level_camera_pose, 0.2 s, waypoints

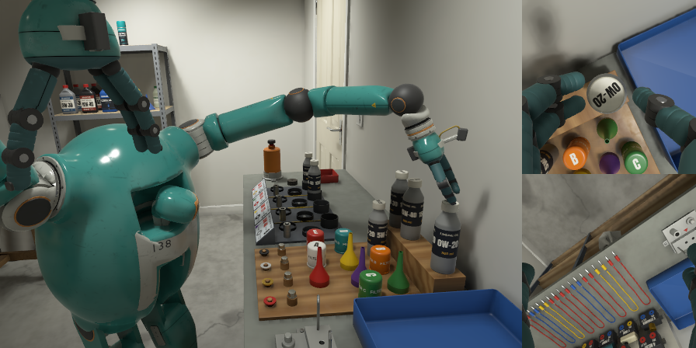R -180 80 358, 0 100 0, 50 0 86, 126, tips 0 -75 146, 12 74 147, -12 74 147. L 418 290 746, 42 89 -19, -42 1 -91, 41, tips 0 29 145, 12 -28 146, -12 -29 147. Base. Camera 572, -1 29 96, 100 4 0
R455520340500600500550500586126t500500500i500500500m500500500 L604573437542589481458501409041t500500500i500500500m500500500 B500500500

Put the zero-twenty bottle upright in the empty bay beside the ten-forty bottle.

R455520340500600500551500586126 L605579437542589481458501409041t500499500m500499500
